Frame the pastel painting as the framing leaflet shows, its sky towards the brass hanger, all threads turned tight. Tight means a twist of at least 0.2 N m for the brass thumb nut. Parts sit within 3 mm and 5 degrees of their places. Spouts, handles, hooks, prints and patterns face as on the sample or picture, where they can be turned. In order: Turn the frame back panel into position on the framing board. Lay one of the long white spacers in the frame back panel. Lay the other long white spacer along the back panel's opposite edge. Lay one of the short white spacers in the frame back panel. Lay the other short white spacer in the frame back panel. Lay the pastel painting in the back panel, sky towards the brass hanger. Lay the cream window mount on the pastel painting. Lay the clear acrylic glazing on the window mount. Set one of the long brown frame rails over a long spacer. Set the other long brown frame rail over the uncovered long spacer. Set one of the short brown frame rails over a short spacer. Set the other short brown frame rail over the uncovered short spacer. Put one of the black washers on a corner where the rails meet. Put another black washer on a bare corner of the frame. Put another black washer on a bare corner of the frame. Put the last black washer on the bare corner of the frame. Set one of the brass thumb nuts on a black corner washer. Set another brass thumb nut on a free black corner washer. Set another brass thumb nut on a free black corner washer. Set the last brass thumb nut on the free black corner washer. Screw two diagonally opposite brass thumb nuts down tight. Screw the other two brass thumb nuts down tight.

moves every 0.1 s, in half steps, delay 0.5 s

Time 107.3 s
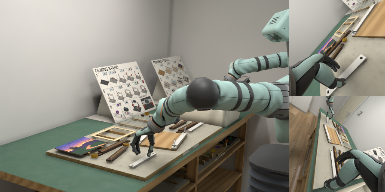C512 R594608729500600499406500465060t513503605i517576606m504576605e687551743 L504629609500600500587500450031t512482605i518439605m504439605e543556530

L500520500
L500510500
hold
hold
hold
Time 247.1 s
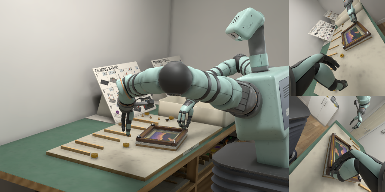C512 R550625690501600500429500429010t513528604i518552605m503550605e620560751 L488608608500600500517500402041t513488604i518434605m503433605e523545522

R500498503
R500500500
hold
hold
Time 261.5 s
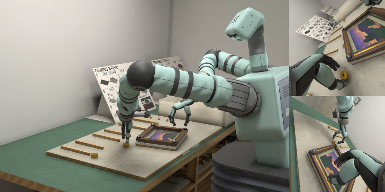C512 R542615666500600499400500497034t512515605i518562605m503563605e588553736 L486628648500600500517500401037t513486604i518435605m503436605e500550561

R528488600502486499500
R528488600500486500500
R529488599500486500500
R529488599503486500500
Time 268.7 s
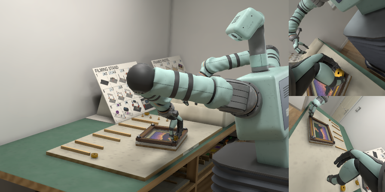C512 R561609734500600500406500466035t512516605i517563605m503563605e653548746 L535623642499600500436499423020t512477604i517444605m503444605e500552561

hold
Lt500493498i500504499m500502499
L502498496t500498500i500502500m500501500
Lt500501500i500499500m500499500
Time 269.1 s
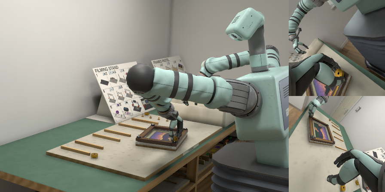C512 R561609734500600500406500466035t512516605i517563605m503563605e653548746 L535624642499600500436499424020t512477604i517444605m503444605e500552561

L502496499t500502500i500499500m500499500
Lt500502500i500498500m500498500
L500494497t500502500i500498500m500497500
L499476496t500506500i500494500m500494500
L492458494500498500500t501506500m500494500
L457466481500492500500t501505500e513482466
L420484468500486500500t501503500m501498500
L402492463500484500500
L399498462500484500500
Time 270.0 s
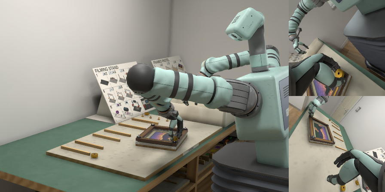C512 R561609734500600500406500466035t512516605i517563605m503563605e653548746 L535623642499600500436499423026t512480604i517441605m503441605e500552561

L399498462500484500500
L401498461500482500500
L402498463501482502500
L402496463500484503500
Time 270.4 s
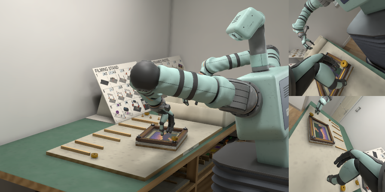C512 R561609734500600500406500466035t512516605i517563605m503563605e653548746 L522617637500600500441500419037t513485604i517436605m503435605e503549553

L401498461498484501500e500504497
L399498462498484501500e497506505
L401498464498482501500e492512512
L403502464500482500500e489518518
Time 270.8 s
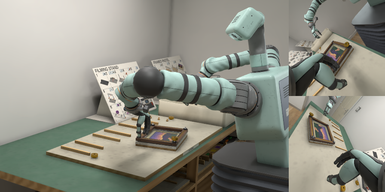C512 R561609734500600500406500466035t512516605i517563605m503563605e653548746 L500617629500600500452500412037t513486604i517436605m504435605e506552543

L413522469500486503500e484544519
L428542475500488503500e484560519
L457550484e489558515
L485544495498496501500e495542510
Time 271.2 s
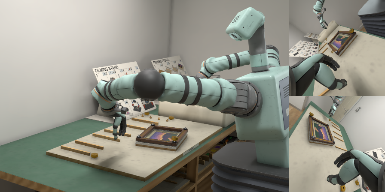C512 R560608734500600500406500466035t512516605i517563605m503563605e653548746 L477617621500600500464500407037t513486604i517436605m504435605e506553542

L500526497e498526504
Le498510504
hold
hold
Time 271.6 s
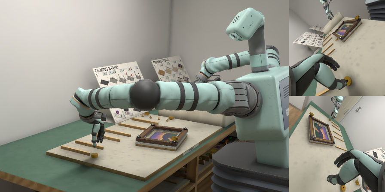C512 R560609734500600500406500466035t512516605i517563605m503563605e653548746 L459624614501600500473501404037t513486604i517436605m504435605e504562545

L501498502
hold
hold
hold
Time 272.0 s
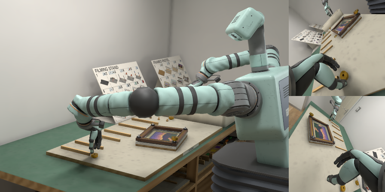C512 R561608733500600500406500466035t512516605i517563605m503563605e653548746 L459628614500600500474500403037t513486604i517436605m504435605e503567545

L503510500
L503522500501500502500e498526504
L502522499e498528504
L500518497
L502508499
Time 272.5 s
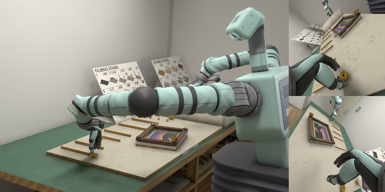C512 R560609734500600500406500466035t512516605i517563605m503563605e653548746 L458629614500600500474500403037t513486604i517436605m504435605e503567546

L503500500
hold
hold
hold
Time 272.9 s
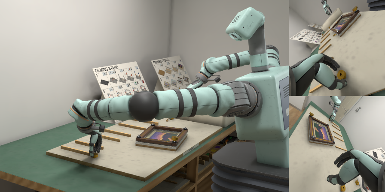C512 R560609734500600500406500466035t512516605i517563605m503563605e653548746 L458633614500600500474500403037t513486604i517436605m504435605e503571546

Lt500494500i500505500m500506500
Lt500488500i500511500m500511500
Lt500488500i500511500m500512500
Lt500497500i500501500m500501500
Lt501495498i500502499m500499499
Lt501490497i500504498m500499498
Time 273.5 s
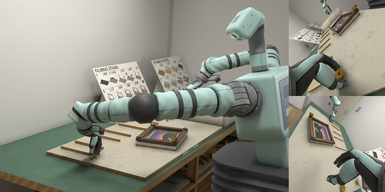C512 R561609734500600500406500466035t512516605i517563605m503563605e653548746 L458634614500600500474500403037t513486604i517436605m504435605e503572546

Lt501491498m500501499
Lt500491498i500508498m500504499
hold
hold
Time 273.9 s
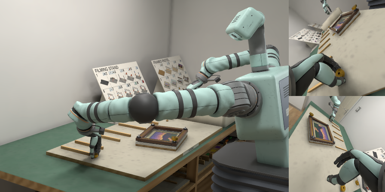C512 R561609734500600500406500466035t512516605i517563605m503563605e653548746 L458634614500600500474500403022t513479605i518443606m504444606e503572546

Lt501491498
L502486499
L502470499
L508446506500498500500
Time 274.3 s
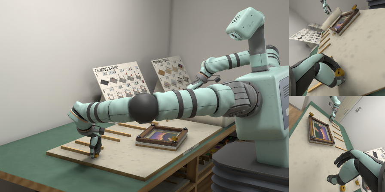C512 R560609734500600500406500466035t512516605i517563605m503563605e653548746 L458634614500600500474500403021t513476604i518442605m504443605e503572546

L517422514500492500500
L536424530500480500500
L558452553500464500500
L573478567500456500500
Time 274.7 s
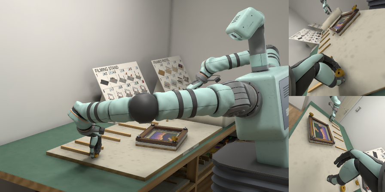C512 R560609734500600500406500466035t512516605i517563605m503563605e653548746 L458633614500600500474500403021t513477604i518443605m504444605e503571546

L578490573500454500500e499466508
L581496576502452499500e492466525
L582498574502452499500
L581496573502452499500
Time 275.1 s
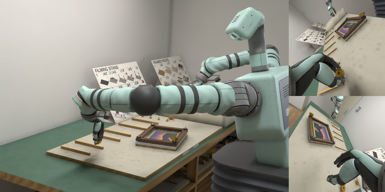C512 R560608733500600500406500466035t512516605i517563605m503563605e653548746 L462620618499600500482500402021t513477604i518443605m504444605e505564543

L578496573502452499500
L569500565503456500500
L553508549503466500500
L533512530502478499500
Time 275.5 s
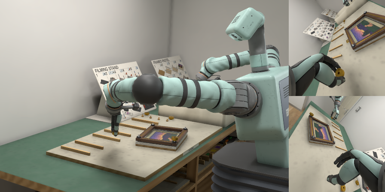C512 R561609734500600500406500466035t512516605i517563605m503563605e653548746 L479617634499600499517499401021t513477604i518443605m504444605e505556544

L515510511
L503508500
L499504496
L500500497t502490498
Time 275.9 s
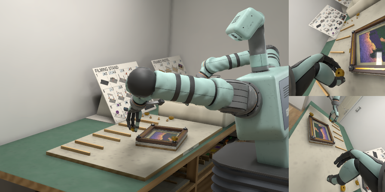C512 R561609734500600500406500466035t512516605i517563605m503563605e653548746 L495618649499600499549500413021t513477604i518443605m504444605e500554557

hold
hold
hold
hold
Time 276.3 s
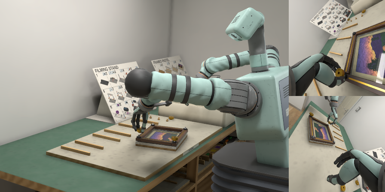C512 R561609734500600500406500466035t512516605i517563605m503563605e653548746 L500620654500600500557500418021t513477604i518443605m504444605e499556564

hold
hold
hold
L500498497
